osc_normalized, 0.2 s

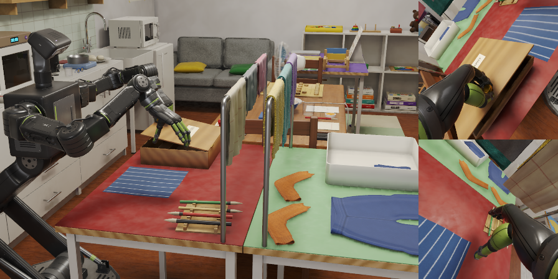R 555 -107 978, 0 0 -100, 100 0 0, 96, tips 15 -12 123, 21 106 124, 4 106 125, -13 107 122, -28 104 102. L 365 323 924, -15 1 -99, -90 42 14, 8, tips 15 -36 123, 21 -61 125, 4 -58 124, -12 -57 122, -27 -58 109. Base. Camera 1073 -1753 1527, -22 93 -30, 97 22 -1

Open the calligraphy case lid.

[0.000, 0.000, 0.000, 0.000, 0.000, 0.000, -1.00, 0.000, 0.000, 0.000, 0.000, 0.000, 0.000, 0.000, 0.000, 0.000, 0.000, 0.000, 0.000, 0.000, 0.000, 0.000, 0.032, -0.001, 0.101, -0.012, 0.084, -0.001, 1.00, -0.007, 0.016, 0.007, 0.004, -0.014, 0.007, -0.001, -0.004, 0.006, 0.000, 0.000, 0.000, 0.000, 0.000, 0.000, 0.000, 0.000, 0.000]
